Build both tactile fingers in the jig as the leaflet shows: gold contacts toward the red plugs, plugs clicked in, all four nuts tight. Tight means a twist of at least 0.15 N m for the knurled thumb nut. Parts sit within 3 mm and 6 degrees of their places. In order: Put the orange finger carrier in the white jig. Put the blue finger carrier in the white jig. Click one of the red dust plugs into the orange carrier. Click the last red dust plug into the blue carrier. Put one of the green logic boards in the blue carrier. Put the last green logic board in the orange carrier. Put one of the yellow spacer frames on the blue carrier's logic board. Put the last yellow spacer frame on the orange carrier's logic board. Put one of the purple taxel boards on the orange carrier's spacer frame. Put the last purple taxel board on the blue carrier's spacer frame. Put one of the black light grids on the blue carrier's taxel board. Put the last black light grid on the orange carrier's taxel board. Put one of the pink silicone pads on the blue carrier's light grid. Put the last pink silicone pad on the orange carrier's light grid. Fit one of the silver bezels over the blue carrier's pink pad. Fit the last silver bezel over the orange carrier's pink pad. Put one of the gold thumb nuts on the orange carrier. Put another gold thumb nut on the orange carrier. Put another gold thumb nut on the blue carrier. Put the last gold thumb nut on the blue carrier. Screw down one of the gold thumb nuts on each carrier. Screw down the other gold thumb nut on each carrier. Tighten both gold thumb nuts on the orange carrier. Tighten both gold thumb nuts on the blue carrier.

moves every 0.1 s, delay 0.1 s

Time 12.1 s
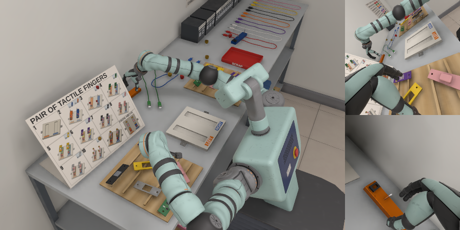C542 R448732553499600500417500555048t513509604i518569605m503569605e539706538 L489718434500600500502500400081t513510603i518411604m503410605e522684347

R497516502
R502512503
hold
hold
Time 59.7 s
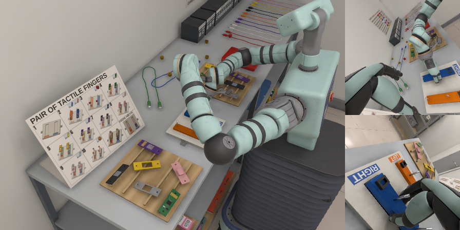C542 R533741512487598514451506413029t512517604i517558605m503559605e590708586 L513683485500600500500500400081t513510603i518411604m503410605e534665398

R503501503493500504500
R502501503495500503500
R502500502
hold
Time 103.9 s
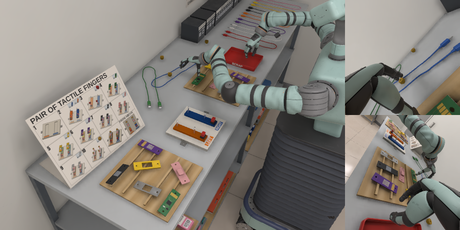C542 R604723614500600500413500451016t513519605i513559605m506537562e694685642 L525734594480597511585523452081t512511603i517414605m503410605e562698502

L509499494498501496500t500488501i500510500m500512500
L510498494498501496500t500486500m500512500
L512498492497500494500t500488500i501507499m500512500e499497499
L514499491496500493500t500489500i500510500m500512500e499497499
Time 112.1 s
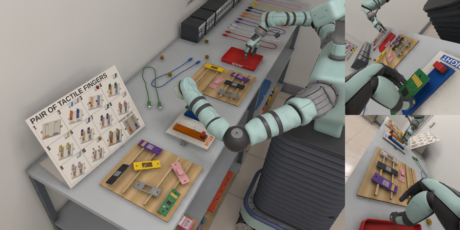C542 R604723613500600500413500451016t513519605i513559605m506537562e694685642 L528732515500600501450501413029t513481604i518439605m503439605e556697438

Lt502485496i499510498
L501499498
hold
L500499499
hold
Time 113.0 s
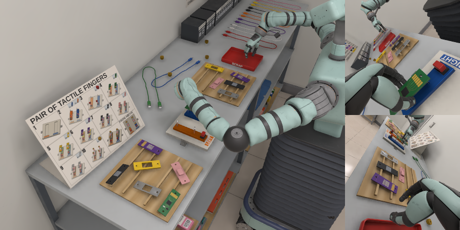C542 R604723613500600500413500451016t513519605i513559605m506537562e694685642 L528732515500600501450501413029t514481604i517439605m503439605e556697438

hold
hold
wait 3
L502499501
hold
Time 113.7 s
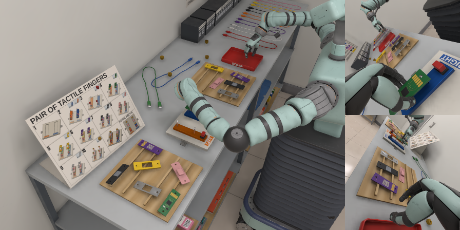C542 R604723613500600500413500451016t513519605i513559605m506537562e694685642 L528732515500600501450501413029t514481604i517439605m503439605e557698438

Lt500486497
hold
hold
L500500499500501500500
L500502499500502499500
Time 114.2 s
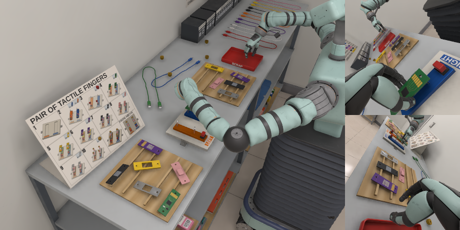C542 R604723613500600500413500451016t513519605i513559605m506537562e694685642 L528732516500600501450501413029t513481604i517440605m503439605e556698438

L500503500
L500503500
hold
L501500500
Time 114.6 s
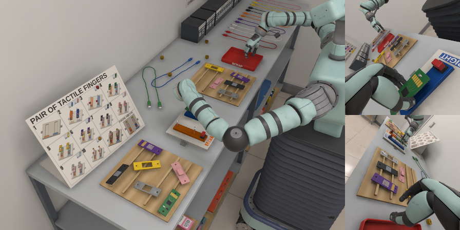C542 R604723613500600500413500451016t513519605i513559605m506537562e694685642 L528734516501600501449501414029t513481604i517440605m503439605e556699439

L501500499
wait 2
L502500499
hold
L500500498
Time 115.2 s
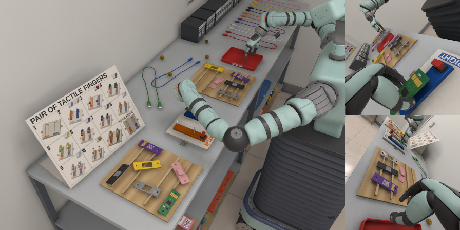C542 R604723613500600500413500451016t513519605i513559605m506537562e694685642 L528735516501600501449501414029t513481604i517440605m503439605e557699439

L500499499
L501499500
hold
hold
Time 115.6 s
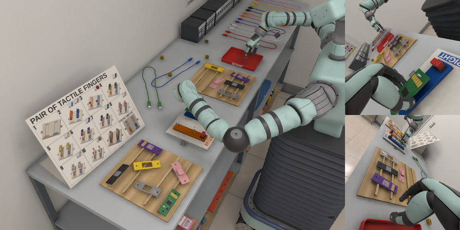C542 R604723613500600500413500451016t513519605i513559605m506537562e694685642 L528735516501600501449501414029t513481604i517440605m503439605e557699439

hold
L501502500
L501505500
L501506499
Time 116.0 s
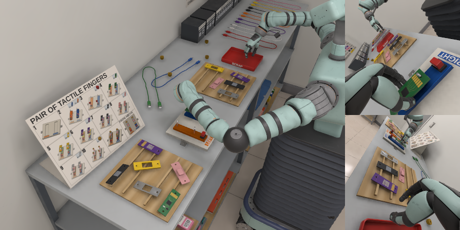C542 R604723613500600500413500451016t513519605i513559605m506537562e694685642 L528736516501600501449501414029t513481604i517440605m503439605e557700439

L501506499500499501500
L501506499
L502505500
L501503500
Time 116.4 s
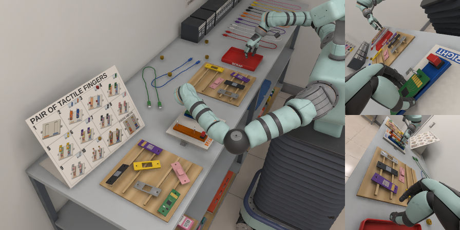C542 R604723613500600500413500451016t513519605i513559605m506537562e694685642 L528740516500600501449501414029t513481604i517440605m503439605e557702439

L501502499
hold
hold
hold
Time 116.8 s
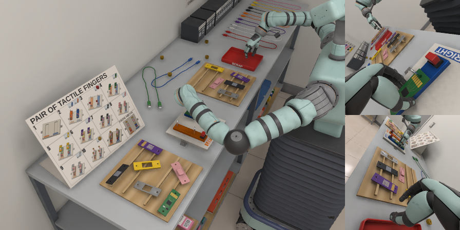C542 R604723613500600500413500451016t513519605i513559605m506537562e694685642 L528740516500600501449501414029t513481604i517440605m503439605e558702439

Rt500497501i500505502m499500504
Rt500488501i501512502m499504519
Rt500478500i501522500m497523537
Rt500474498i504523498m497544537
Ri505518498m498544524
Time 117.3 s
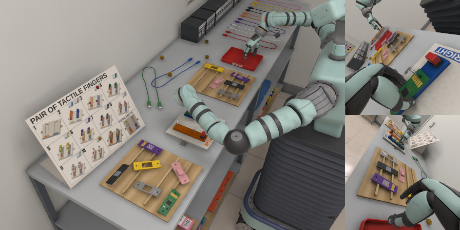C542 R604723613500600500413500451043t512505606i513576607m503546590e694685642 L528740516500600501449501414029t513481604i517440605m503439605e558702439

Rm501534508
Rm501517501
hold
hold
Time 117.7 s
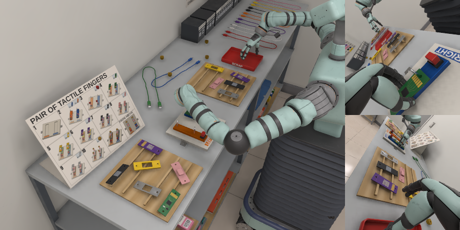C542 R604723613500600500413500451081t512490603i518587605m503588606e694685642 L528740516500600501449501414029t513481604i517440605m503439605e558702439

hold
hold
R491501499500496500500t500507501i500498500m501498499 Lt501489498i500507499m501504499
R478504499500492500500t500512501i500492500m501492499 Lt500496500i500502500m500501500
R464508499500488501500t500515501i500489500m500489500 Lt500501500i500499500m500499500
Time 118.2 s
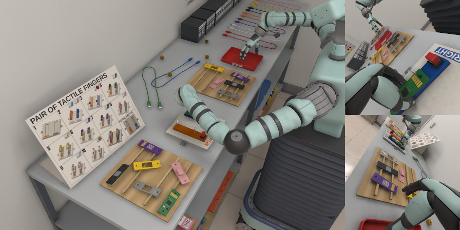C542 R601724613500600500415500447081t512493604i518585606m503588605e688689642 L529740515500600501449501414030t513481604i517440605m504439605e558702439

R454510499500485501500t500512500m500487500 Lt500501500i500499500
R449511498500483501500t500512500i500491499m500487500 Lt500502500i500498500m500498500
R448511498500482501500t500506500i500490500m500488500 L501497500t500502500i500498500m500497500
R449511498500482502500t500505500i500494500m500495500 L501488499500499500500t500506500i500494500m500494500
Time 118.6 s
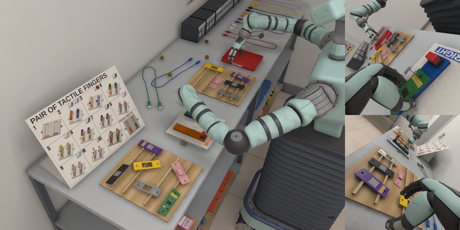C542 R580729613500600498430499429051t512509605i518573605m504572605e663697637 L528740516500600501449501414034t513484605i518438606m503437605e558702439

R451511498500483502500i500495500m500496500 L501478497501497500500t500511500i500489500m500489500
R461508498501487502500t501509499i500496500m500499500 L497472487502491500500t500515500i500485500m500486500
R473505498501491502500t500501500i500498500m500498500 L492471475502485499500t500517500i500483500m500483500
R488501498501495501500t501507499i500494499m500497499 L489481464502483499500t500518498i500486499m500483499
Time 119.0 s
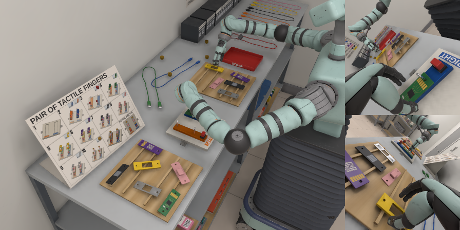C542 R561734613499600497448497414039t513515604i518566605m504568605e641698626 L527731512500600502458502409058t513496605i518425606m503425606e559696431

R498499499t500497500i500501500m500499500 L486492458502483499500t500512498i500491499m500488500
L485497456503482499500i500494499
L485498456503482499500m500498500
L484499456502482499500
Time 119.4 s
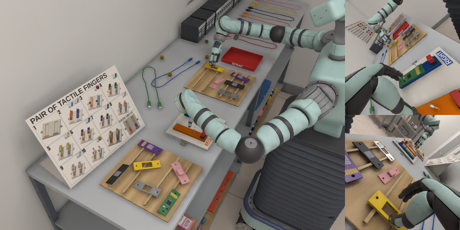C542 R559734613499600498451498413040t513514604i518566605m504566605e640697625 L520728494500600507484507401081t512510603i518412605m503410606e567691416

L485499456502482500500
L485498456502482500500
L485499455502483500500
L485499455502483501500
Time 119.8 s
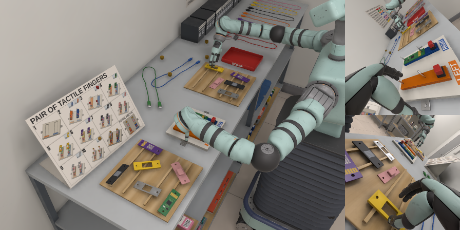C542 R559734613499600498451498413041t513513604i518566605m504566605e640697625 L512728474499599510512510401081t512510603i518413605m503410605e576686407

L486499456501482501500
L486498457502482501500
L485498456502482501500
L486499456501482501500
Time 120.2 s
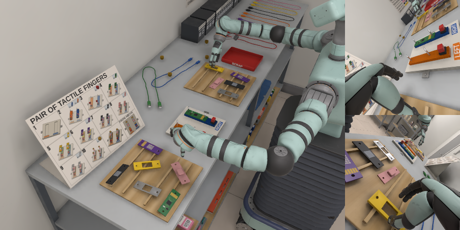C542 R559734613499600498451498413041t513513604i518566605m504566605e640697625 L505728454494599513538514408081t512510603i518413605m503410605e583682401

L486499456501482501500
L486499456502482501500
L486499456502482502500
L486499457501482502500
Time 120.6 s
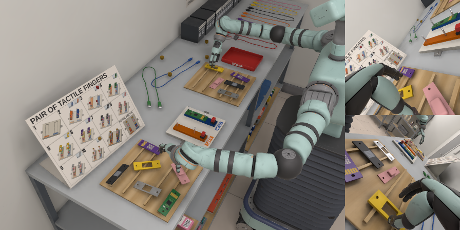C542 R559734613499600498451498413041t513513604i518566605m504566605e640697625 L497728435489598514561518423081t512510603i518413605m503410605e587683398

L486499457501482502500
L486503459501483502500
L487508463501483502500
L492513474500486502500
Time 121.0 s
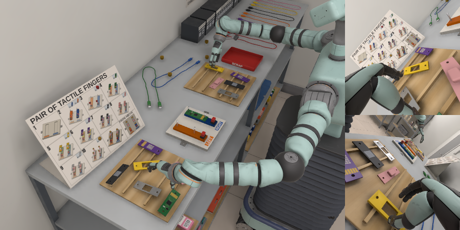C542 R559734613499600498451498413041t513513604i518566605m504566605e640697625 L490730416483598513579521442081t512510603i518413605m503410605e587686398

L497514488500491501500
L500509497500495501500
L501502500
hold
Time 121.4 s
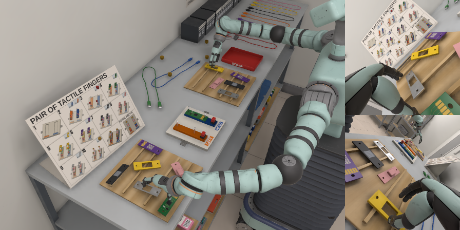C542 R559734613499600498451498413041t513513604i518566605m504566605e640697625 L488735410480597512585523452081t512510603i518413605m503410605e587688398

hold
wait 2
R502499501 L502498502
hold
hold
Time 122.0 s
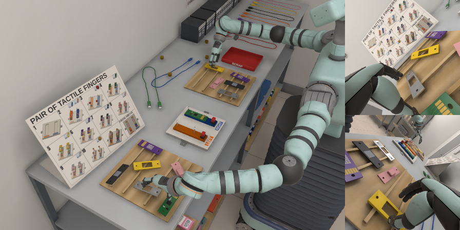C542 R559734613499600498451498413041t513513604i518566605m504566605e640697625 L488735411480597511585523452081t512510603i518413605m503410605e587688398

hold
R501505500 L501502501
R501511500 L500507502e495503503
R501512500 L500507502e495503503
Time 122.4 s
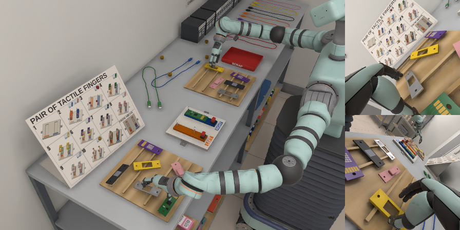C542 R559737613499600498451498413041t513513604i518566605m504566605e640699625 L488737411480597511585523452081t512510603i518413605m503410605e587688399

R501511501 L501504501e497504502
R502508501 L501502501e497504502
R502505500 Le497503502
R501501500 L500499501
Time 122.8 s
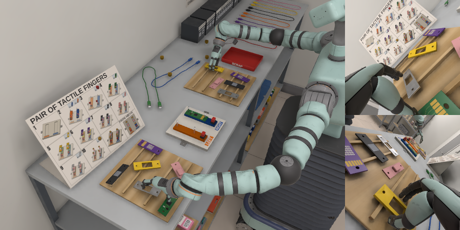C542 R559741613499600498451498413041t513513604i518566605m504566605e640701624 L487739412480597511585523452081t512511603i518413605m503410605e586689399

R501500500 L499499501500500500500
L499499501t501499500
L499498502t501498501
L498498503
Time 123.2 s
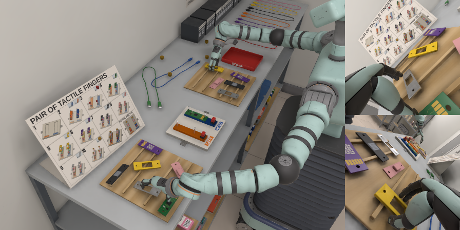C542 R559742613499600498451498413041t513513604i518566605m504566605e640701624 L486739412481598511585522452081t513513602i518413605m503410605e585689400

L498498503t501496501
L498498502
L498498502t501495502
L499499502t500495502
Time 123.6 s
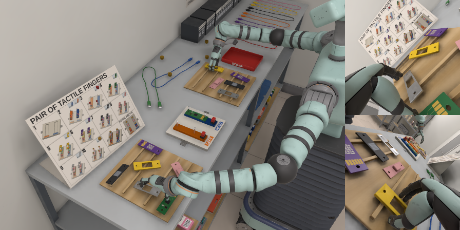C542 R559742613499600498451498413041t513513604i518566605m504566605e640701624 L485738413481598511585522452081t513513602i518413605m503410605e584690401

L499499502t500495502
Lt500494502
hold
hold
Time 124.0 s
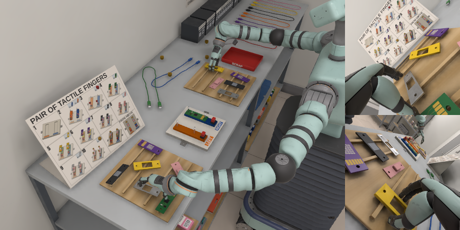C542 R559742613499600498451498413041t513513604i518566605m504566605e640701624 L484738413481598511585522452081t513510603i518412605m503410605e583690401

hold
Rt500506500i500494500m500495500 L500500500
Rt500511500i500489500m500489500 L499500501
Rt500508500i500491500m500491500 L499500502
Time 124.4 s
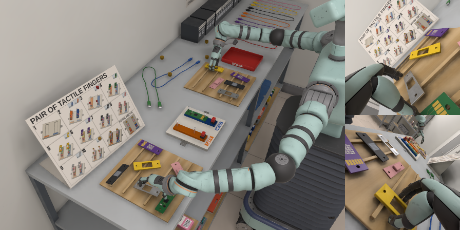C542 R559742613499600498451498413032t513517604i518562605m504562605e640701624 L484738413481598511585522452081t513510603i518412605m503410605e583690402

Rt500504500i500498500m500500499 L499499502
Rt501510498i500497499m500500499
R502499500t501516496i500493498m500499499
Rt501514497m500497499 L502498500
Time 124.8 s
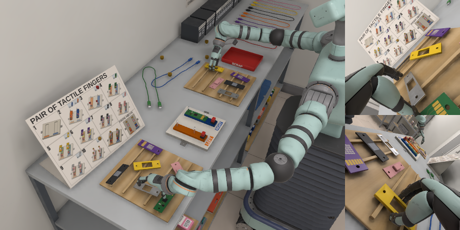C542 R559742613499600498451498413030t513519604i518561606m503562605e640701624 L483738414481598511585522452081t513509604i518412605m503410605e582690402

Rt501514497i499489498m500494499 L502496500t501498501
R501497500 L501494500t501499500
R501495500 L501493500t500502499
R502491500 L502491500t500503499
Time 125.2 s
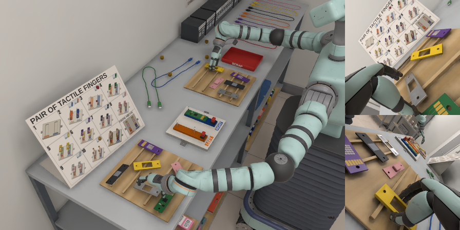C542 R559741613499600498451498413029t513519604i517560606m503561605e640701624 L483737414481597511585522452081t513507604i518412605m503410605e582689402

R502487500 L503490501
R502482501 L502492501
R502479500
R501485500
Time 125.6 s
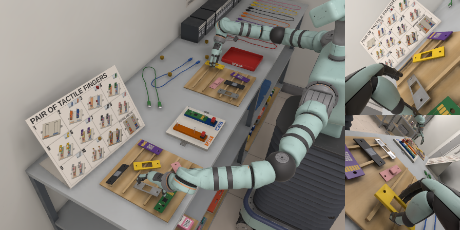C542 R559734613499600498451498413029t513519604i517560606m503561605e640698625 L483734414481597511585522452081t513510603i518412605m503410605e583688401

hold
hold
R502499500
hold
hold
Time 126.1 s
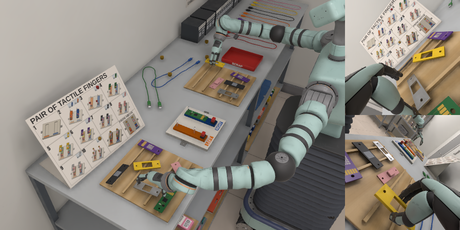C542 R559733613499600498451498413029t513519604i517560606m503561605e640697626 L483734414481597511585522452081t513510603i518412605m503410605e583688401

hold
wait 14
L503498500t500498500i500501500
L505498496499500498500t499490501i500506501m500506500
L507498492498500496500t499484501i500511500m500512500
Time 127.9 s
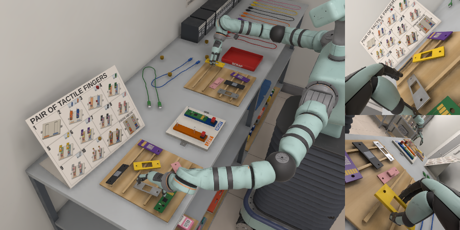C542 R559733613499600498451498413029t513519604i517560606m503561605e640697626 L484734413482598511585521452081t513507604i517416606m503411605e583688401

L510498489497501495500t500485501m500512500
L513498486496501494500t500487500i500505498m500512500
L513498484495501493500t500495500i500506499m500512500
L513498485495501493500t500495500m500511500
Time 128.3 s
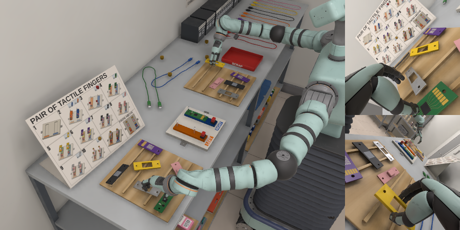C542 R559733613499600498451498413029t513519604i517560606m503561605e640697626 L488735407491599505586511450053t513491605i517426605m503427605e583685401

L511497487496500494500t500496500i500506500m500505500
L509498491497500495500i500505500m500503500
L506498495t500498500i500502500
Lt500493499i500505500m500503499
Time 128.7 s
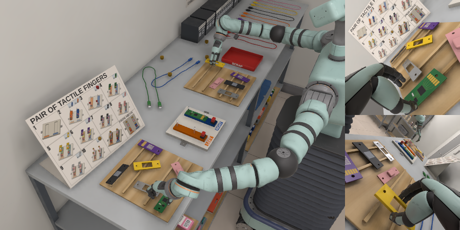C542 R559733613499600498451498413029t513519604i517560606m503561605e640697626 L492735402498600501586502449043t513488605i517432605m503433605e583683401

Lt500499500i500501500m500501500
Lt500501500i500501500
L502499501
L502504501
L502510501
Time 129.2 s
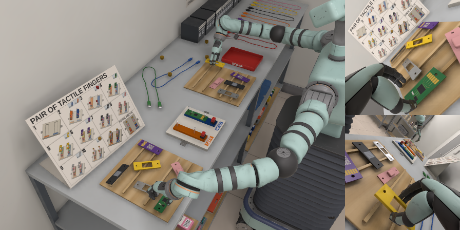C542 R559733613499600498451498413029t513519604i517560606m503561605e640697626 L492735402498600501586502449041t513487604i517434605m503434605e583683401

L502512501
L502511501
L502508500
L502504500
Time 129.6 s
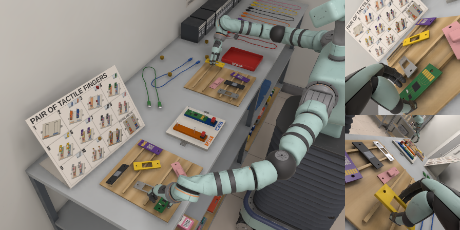C542 R559733613499600498451498413029t513519604i517560606m503561605e640697626 L492741402498600501586502449041t513487604i517434605m503434605e582687402

L502501500
hold
Rt500515496i500490497
hold
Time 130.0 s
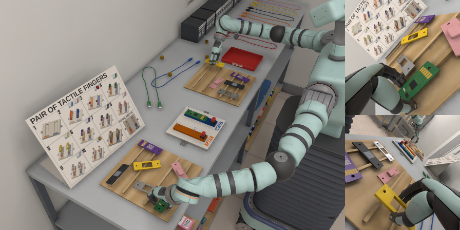C542 R559733613499600498451498413029t513519604i517560606m503561605e640697626 L492742402498600501586502449041t513487604i517434605m503434605e582688402

Lt500497500i500503500m500503500
L502497501500501500500t500492500i500508500m500509500
Lt500488500i500512500m500511500
Lt500496500i500502500m500501500
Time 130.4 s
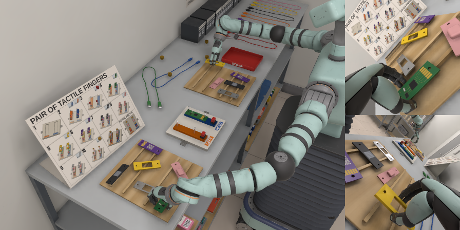C542 R559733613499600498451498413029t512519604i518560605m503561605e640697626 L492742402498600501586502448033t513484605i517438605m503439606e582688402

Lt501491498i500503499m500501499
Lt501485496i500506498m500502498
L502498500i500508498m500504498
Lt501486497i500511498m500507498
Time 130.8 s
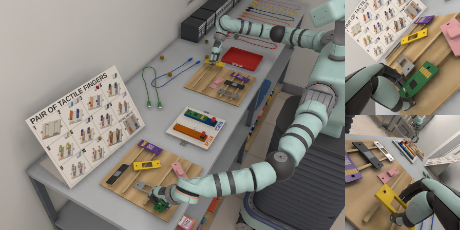C542 R559733613499600498451498413029t512519604i518560605m503561605e640697626 L492742402498600501586502448030t513481604i518439605m503438605e582688402

Rt502515496
L502496501
L502494501
L502491500
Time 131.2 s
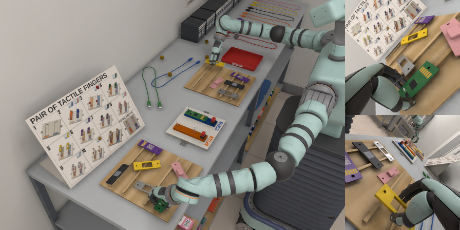C542 R559733613499600498451498413029t512519604i518560605m503561605e640697626 L492741402498600501586502448029t513482604i518440605m503440605e582687402

L502486500
L502481500
L502479501
L502485501
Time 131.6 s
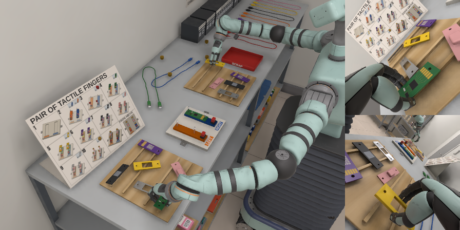C542 R559733613499600498451498413029t512519604i518560605m503561605e640697626 L492736402498600501586502448029t513482605i518440605m503440605e583683401

hold
L502497500501500500500
hold
hold
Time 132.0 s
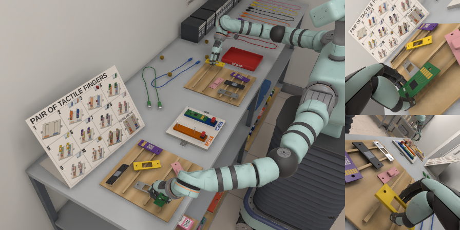C542 R559733613499600498451498413029t512519604i518560605m503561605e640697626 L492733402498600502586503448029t513482605i518440605m503440605e583683401

R509496502500503500500t503515497 L502491503500503500500
R518493504500507500500 L503485507500507500500
R529490506500512500500 L506485518500511500500
R537488508500516500500 L508487529500515500500e496495502
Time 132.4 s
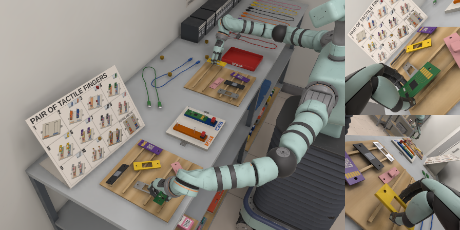C542 R564732614499600499444498417029t513519604i518560605m503561605e650698631 L492730404498600502582503442029t513482605i518440605m503440605e582682401

R541487508499517500500 L509492534500517499500e496497504
R541486508499517500500 L509496537501517499500
R540487508499517500500 L509499538501517499500
R538488508499516500500 L508499538501517500500
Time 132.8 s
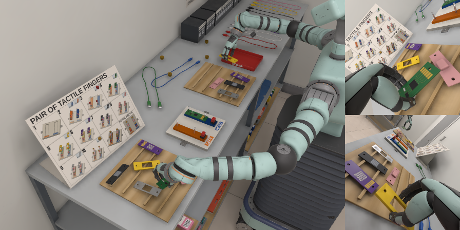C542 R581726617498600499425498434029t514519604i518560605m503561605e672694639 L495728420500600502564502424029t513482605i518440605m503440605e581681403

R530490507499513499500 L508498538501517500500
R521492505499509499500 L509498537500518499500
R512495502499505500500t500515496 L508498537500518499500
L508498537501517499500t500485496i499509498m501505499
